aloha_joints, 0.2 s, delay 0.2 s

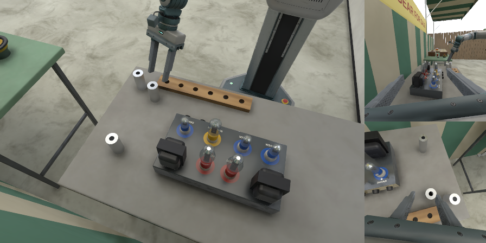R joints 102 64 -108 123 -113 75 -102, 592 -371 148, 38 -10 -92, -27 -96 0, 62. L joints 32 40 4 82 117 -83 125, 660 339 254, 32 -94 -7, -94 -33 11, 128. Torso joints 648. Base. Camera 1045 -39 701, -47 -25 -85, -44 90 -2
[0.552, 0.690, 0.074, 1.435, 2.034, -1.455, 2.185, 1.00, 1.779, 1.112, -1.883, 2.139, -1.968, 1.310, -1.774, 0.48, 0.648, 0.000, 0.000, 0.000]

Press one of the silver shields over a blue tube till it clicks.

[0.552, 0.690, 0.074, 1.435, 2.034, -1.455, 2.184, 1.00, 1.709, 1.159, -1.912, 2.154, -2.076, 1.263, -1.746, 0.48, 0.648, 0.000, 0.000, 0.000]
